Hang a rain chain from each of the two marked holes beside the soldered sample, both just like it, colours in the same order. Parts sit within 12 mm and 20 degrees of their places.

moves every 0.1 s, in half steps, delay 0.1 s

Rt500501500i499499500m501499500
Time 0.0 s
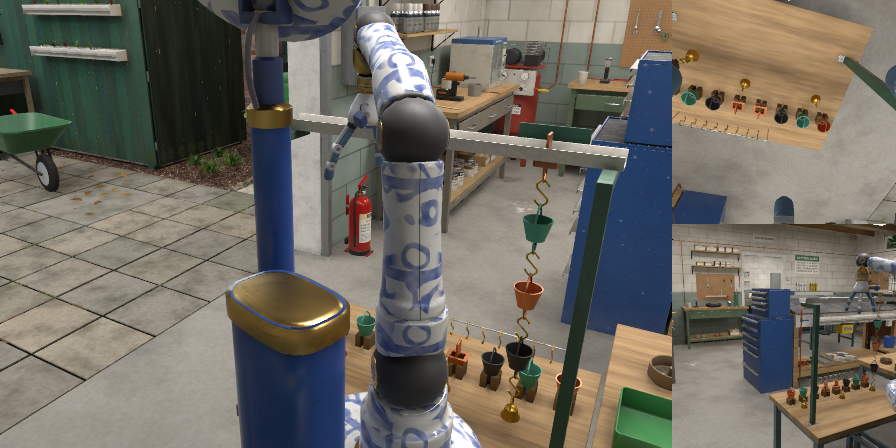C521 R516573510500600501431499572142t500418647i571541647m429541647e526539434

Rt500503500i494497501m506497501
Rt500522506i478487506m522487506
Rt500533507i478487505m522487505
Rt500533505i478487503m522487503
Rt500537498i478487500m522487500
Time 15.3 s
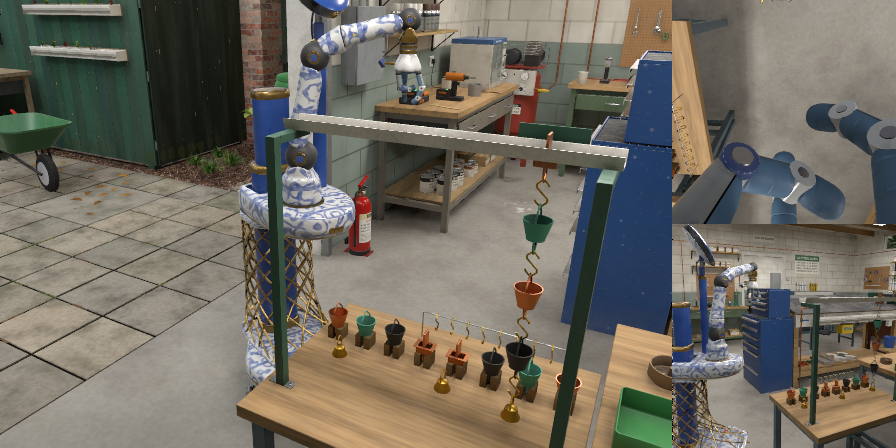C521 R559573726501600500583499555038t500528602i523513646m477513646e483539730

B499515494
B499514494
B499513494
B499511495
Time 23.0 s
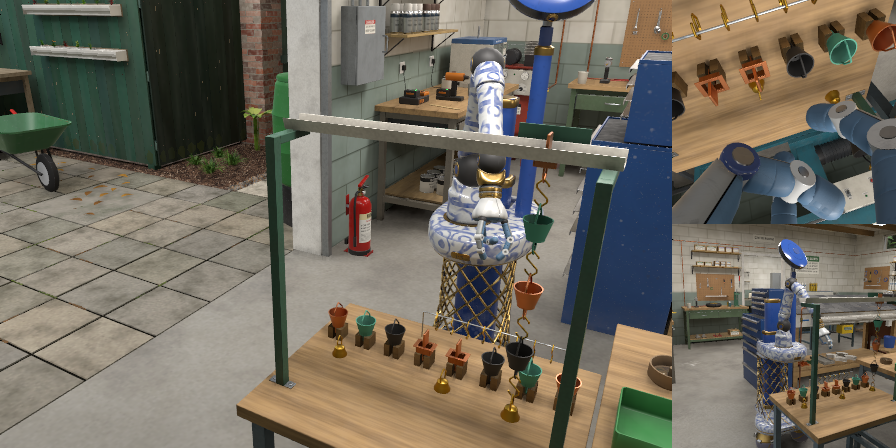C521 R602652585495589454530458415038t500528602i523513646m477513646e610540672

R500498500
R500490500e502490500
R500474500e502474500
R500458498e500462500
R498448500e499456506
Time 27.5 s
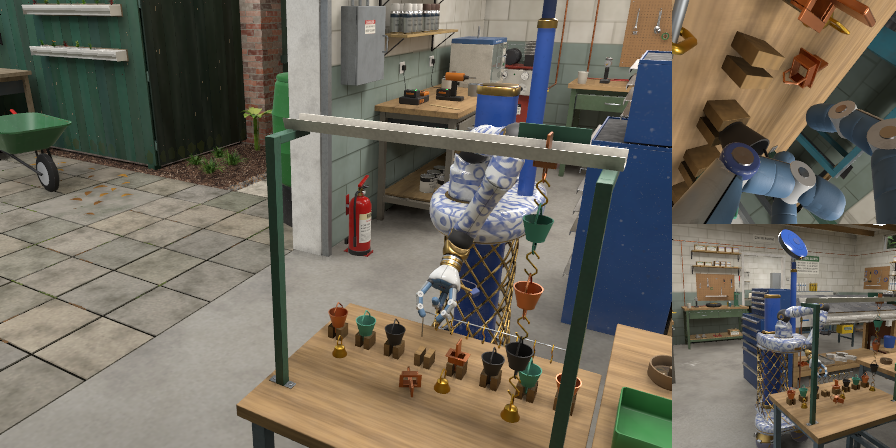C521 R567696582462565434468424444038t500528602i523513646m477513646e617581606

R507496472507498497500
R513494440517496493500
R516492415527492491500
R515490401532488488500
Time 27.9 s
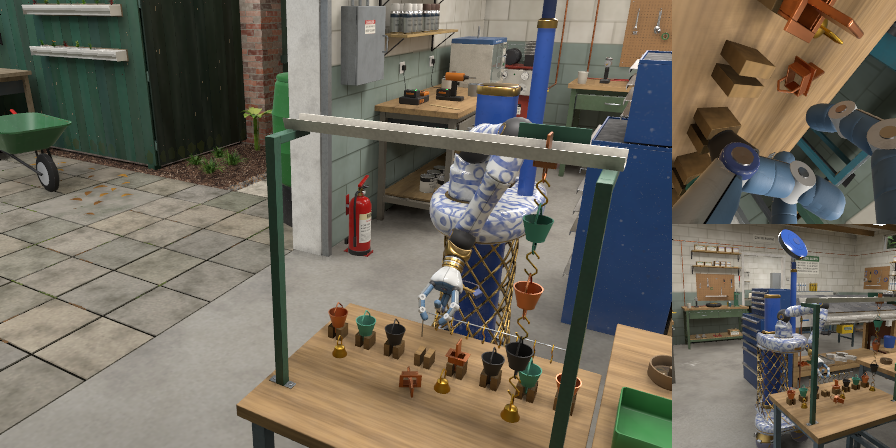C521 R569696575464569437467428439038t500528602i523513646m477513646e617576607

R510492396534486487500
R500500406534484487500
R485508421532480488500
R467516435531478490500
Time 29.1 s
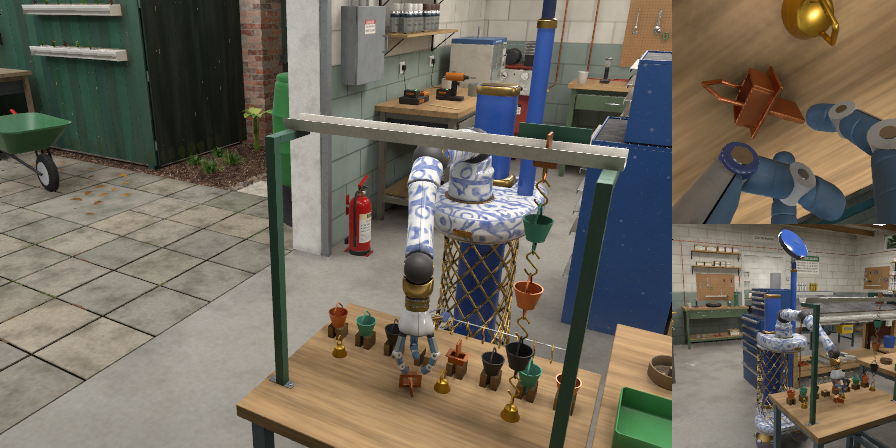C521 R550708541499598479498479402038t500528602i523513646m477513646e564596617

R500502500500500500500
hold
hold
R502526489
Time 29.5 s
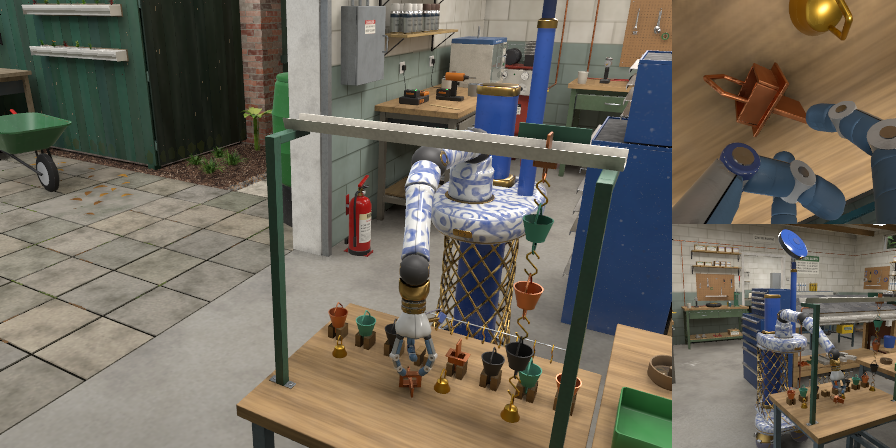C521 R549709541500598480500480402038t500528602i523513646m477513646e563598617

R502552479500498500500
R502556479
R502540487
R501522496
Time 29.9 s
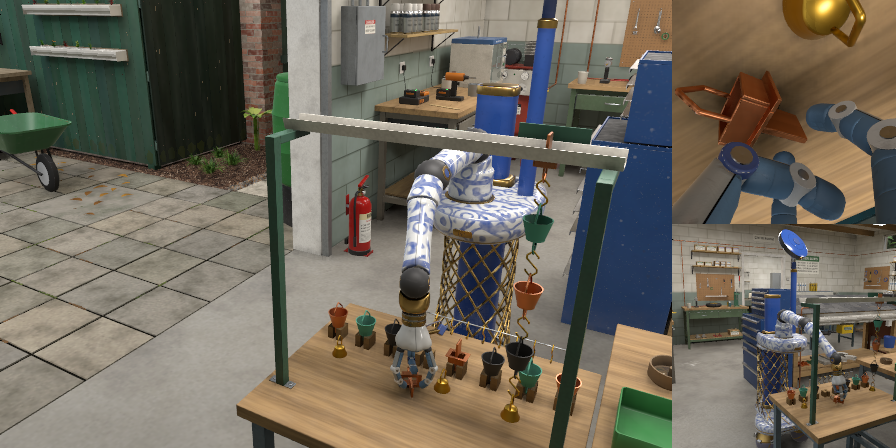C521 R550717538501598480500480402038t500528602i523513646m477513646e566610615

hold
hold
hold
Ri490494501m510494501
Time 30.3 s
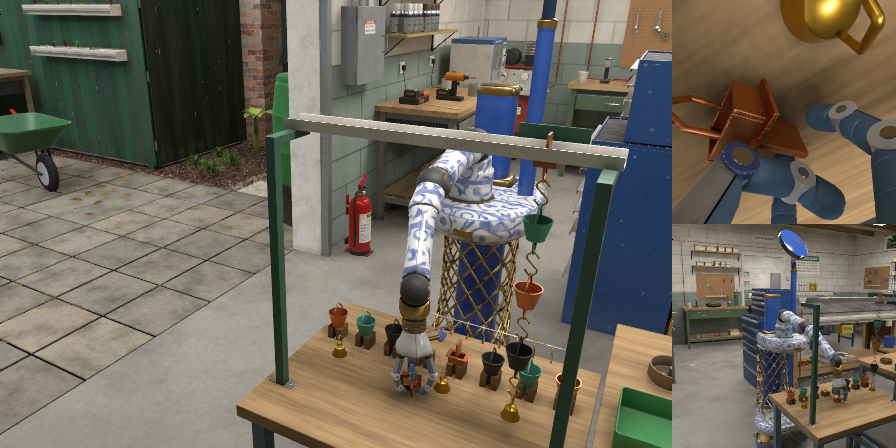C521 R550720537500598480500480402038t500528602i523513646m477513646e567613615

hold
Ri489494499m511494499
Ri487493496m513493496
hold
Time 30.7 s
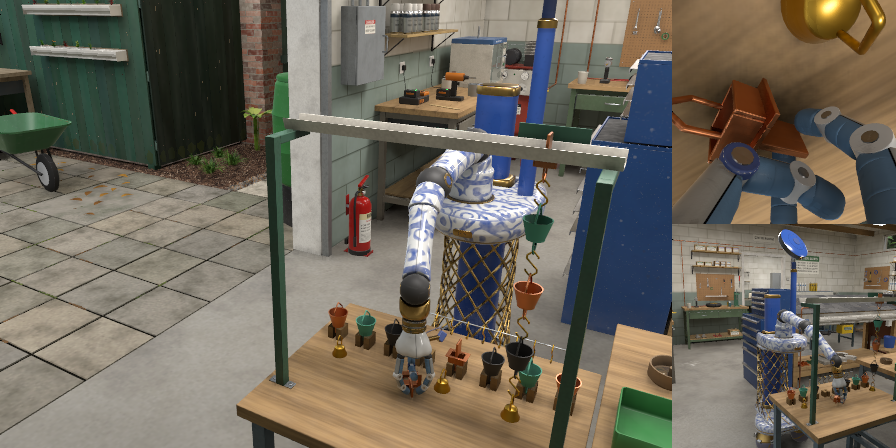C521 R550720537500598480500480402024t500528602i514508647m486508647e567613615

Ri493496498m507496498
Ri489495496m511495496
Ri485494493m515494493
Ri482495491m518495491
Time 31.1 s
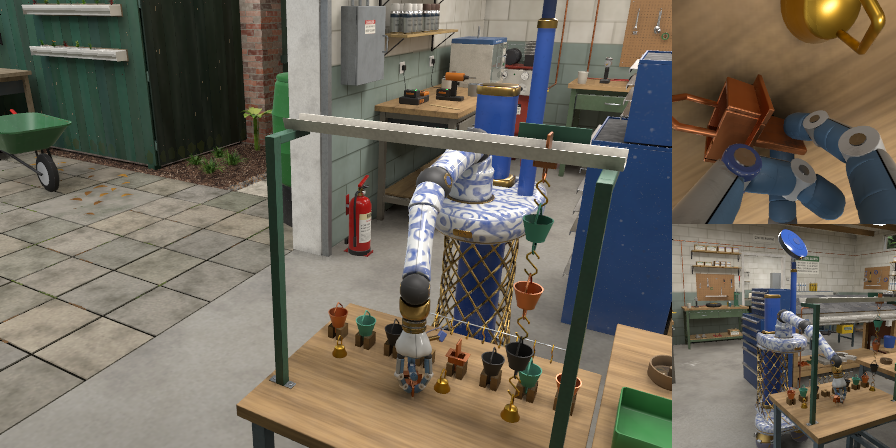C521 R550720537500598479500479402015t500528602i509503646m491503646e567613615

R500500500t500500499i479496489m521496489
Ri477498487m523498487
Ri476501486m525501486
R500496500
R498480502500494500500
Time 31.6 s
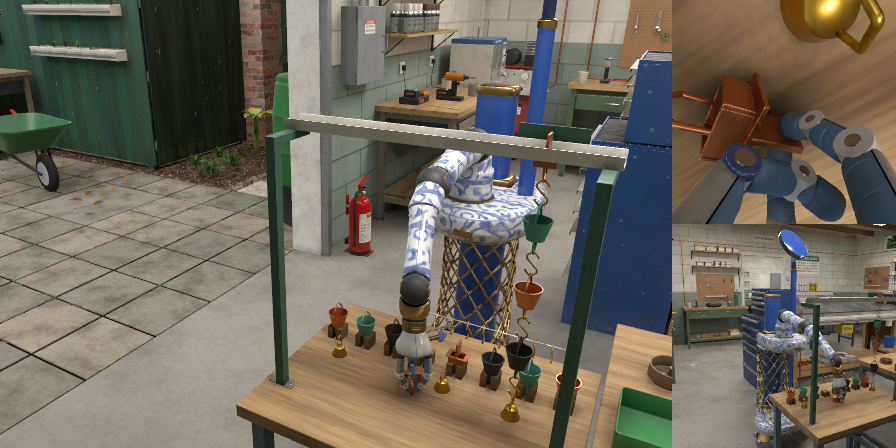C521 R550720537500598479500479402013t500528601i508501646m492501646e567613615

R495466507500488500500
R488472512500476500500
R485488519500466500500
R484498521500462500500
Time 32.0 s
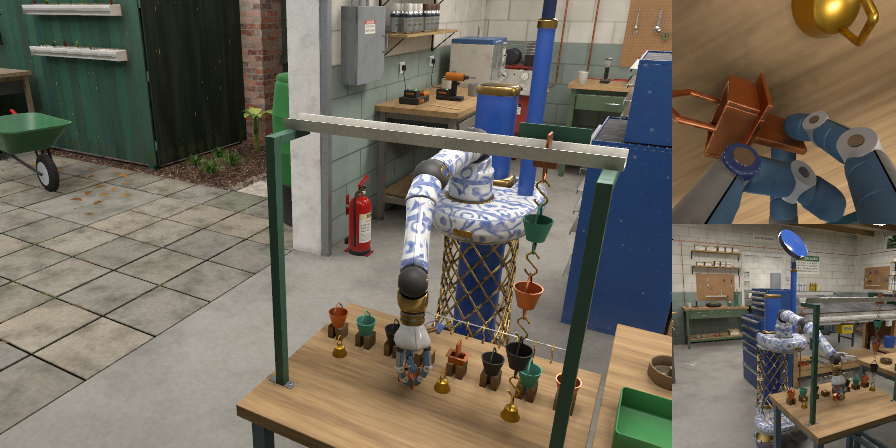C521 R549715538502598479510479403014t500528601i508504647m493504647e564608616

R484500521500462500500
R484500521502462498500
R484500521502462498500
R484498521500464500500
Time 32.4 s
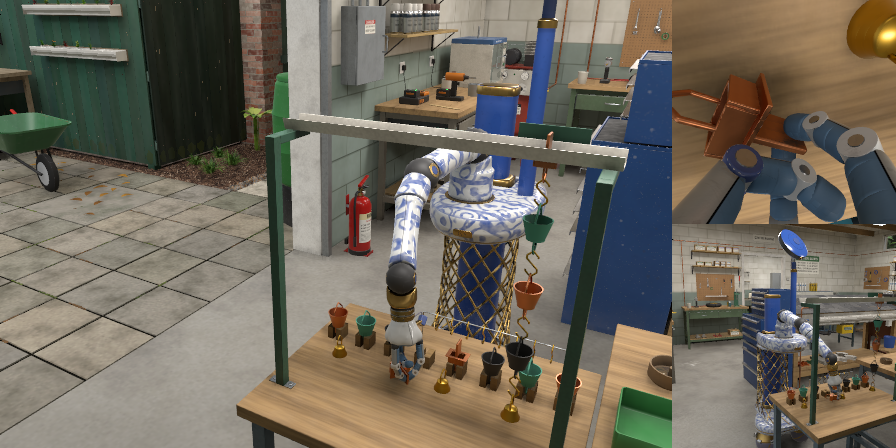C521 R545715543508598481537479410014t500528601i508504647m493504647e558609620

R486498521500462500500
R484500521500462500500
R484500521500462500500
R484498521500462500500
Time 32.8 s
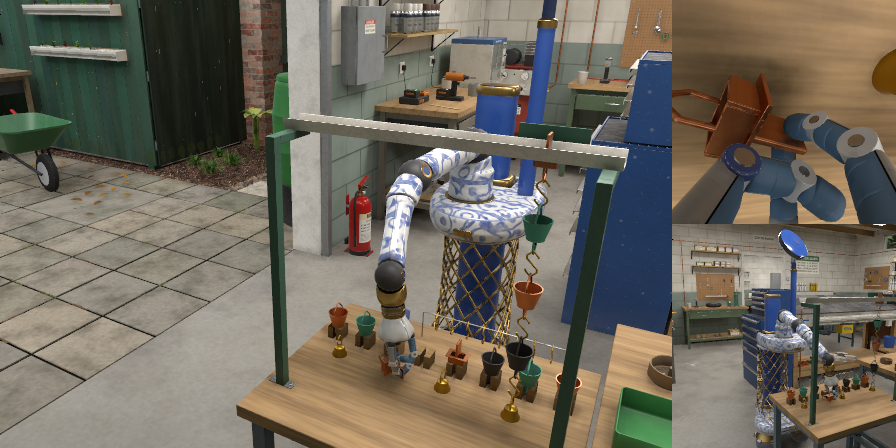C521 R542715548513598484561479424014t500528601i508504647m493504647e554611624

R484500521502462500500
R484500521502462500500
R486500521500462500500
R484498521500462500500
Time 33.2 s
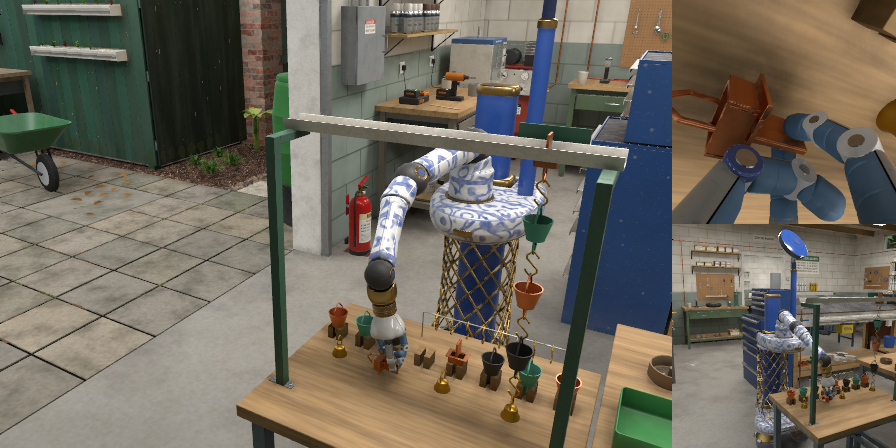C521 R538715552517598489580480444014t500528601i508504647m493504647e552613626

R486500521500464500500
R487506519500468500500
R489514516500472500500
R494520509500484500500
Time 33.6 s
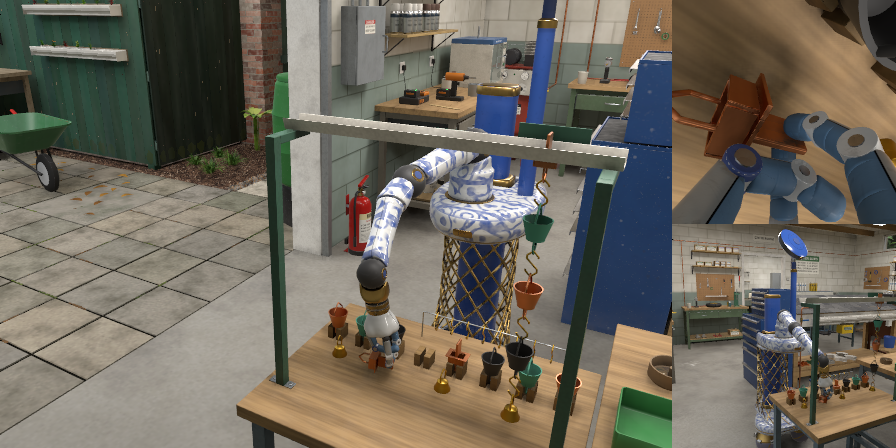C521 R535716557519598493592480468014t500528601i508504647m493504647e551616627

R498524502
R500516500
R500506500500500500500
hold
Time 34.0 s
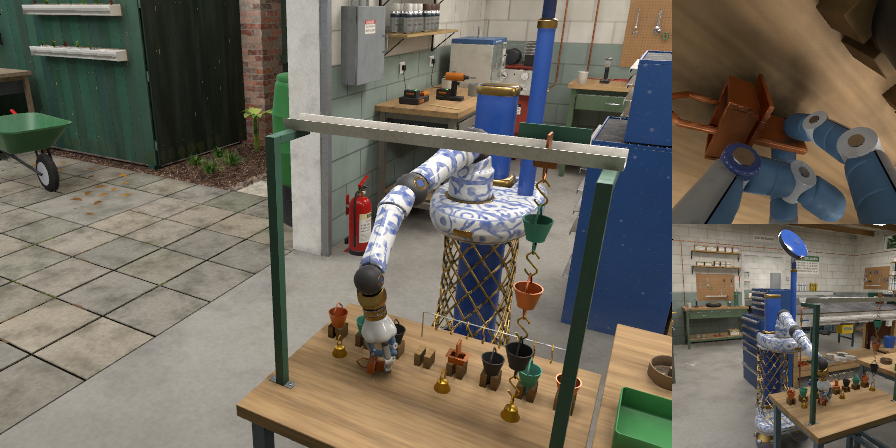C521 R534720558520598494594479474014t500528601i508504647m493504647e553621627

hold
Ri509505500m491505500
R500500500
Ri509505499m491505499
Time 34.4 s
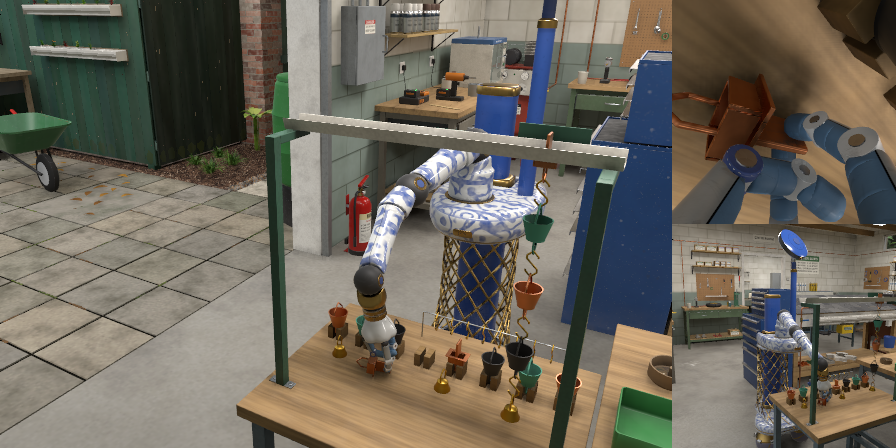C521 R534720558520598494594479474016t500528601i509505646m492505646e554621627

Rt500500501i509505500m491505500
Ri503502500m497502500
Rt500500501i499500501m500500501
hold
